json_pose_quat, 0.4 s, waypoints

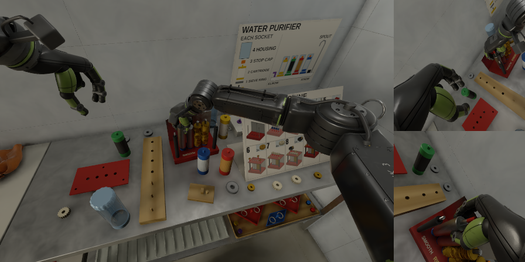R 576 75 963, 7 -4 -100, 67 74 2, 22, tips 15 30 124, 24 67 125, 6 65 124, -10 43 56, -22 42 51. L 422 256 1180, 1 0 -100, -99 17 -1, 35, tips 15 -22 124, 24 -72 126, 6 -72 125, -10 -40 66, -21 -39 60. Base. Head 2 43. Camera 106 5 1402, 72 2 -69, 3 -100 0
{"right": {"position": [0.576, 0.075, 0.963], "rotation": [0.040, 0.362, 0.932, -0.004], "gripper": 0.022, "thumb": [0.015, 0.030, 0.124], "index": [0.024, 0.067, 0.125], "middle": [0.006, 0.065, 0.124], "ring": [-0.010, 0.043, 0.056], "little": [-0.022, 0.042, 0.051]}, "left": {"position": [0.422, 0.256, 1.180], "rotation": [0.002, -0.645, 0.764, -0.004], "gripper": 0.035, "thumb": [0.015, -0.022, 0.124], "index": [0.024, -0.072, 0.126], "middle": [0.006, -0.072, 0.125], "ring": [-0.010, -0.040, 0.066], "little": [-0.021, -0.039, 0.060]}, "base": [0.000, 0.000, 0.000], "head": [0.031, 0.759]}

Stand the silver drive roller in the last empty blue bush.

{"right": {"position": [0.576, 0.075, 0.959], "gripper": 0.007, "thumb": [0.019, 0.053, 0.116], "index": [0.022, 0.053, 0.121], "middle": [0.006, 0.056, 0.121], "ring": [-0.010, 0.043, 0.055], "little": [-0.021, 0.041, 0.051]}, "left": {"position": [0.422, 0.256, 1.181], "thumb": [0.015, -0.021, 0.124], "ring": [-0.010, -0.040, 0.065]}}
